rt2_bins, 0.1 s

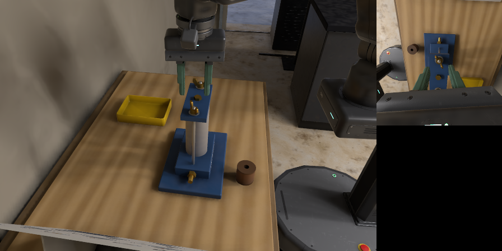R 620 352 1082, 0 -1 -100, 100 4 0, 40. Base. Camera 592 883 1408, 6 -78 -62, -100 -8 0

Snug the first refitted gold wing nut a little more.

0 128 124 131 129 128 143 162 128 128 128
